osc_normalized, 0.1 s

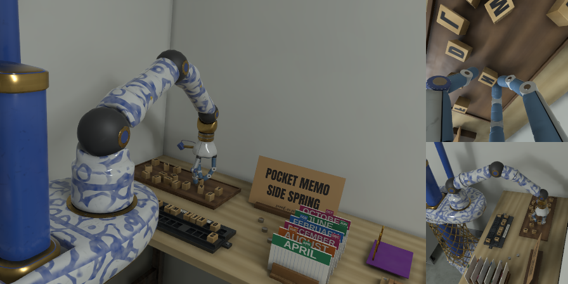R 643 75 38, 1 0 -100, 100 -1 1, 26, tips 0 -43 147, 8 5 147, -9 5 147. Base. Camera -536 -602 611, 84 46 -30, 51 -86 10

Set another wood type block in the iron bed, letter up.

[-0.001, 0.000, -0.006, 0.000, 0.000, 0.000, 0.64, 0.000, 0.000, 0.000, 0.000, 0.000, 0.000, 0.000, 0.000, 0.000, 0.000, 0.000, 0.000]
